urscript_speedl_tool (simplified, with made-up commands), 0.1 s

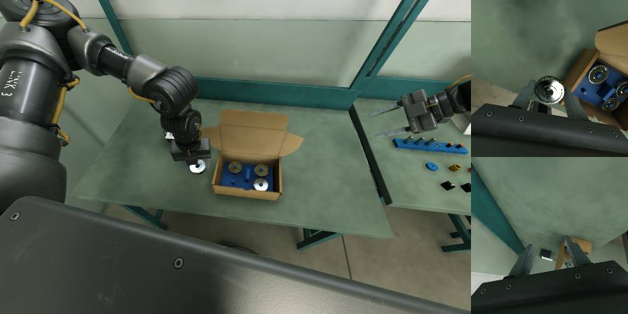R 456 400 401, -59 76 25, 12 39 -91, 61. L -129 502 306, 0 100 0, 99 0 11, 54. Base. Camera 610, 0 82 57, 100 0 0

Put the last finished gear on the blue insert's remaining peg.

right: speedl(in_tool([0.000, 0.000, 0.000, 0.00, 0.00, 0.00]), a=5)
right: rq_move(114)
left: speedl(in_tool([-0.072, 0.212, 0.003, 0.01, -0.04, -0.49]), a=5)
left: rq_move(154)
set_base([0.000, 0.000, 0.00])
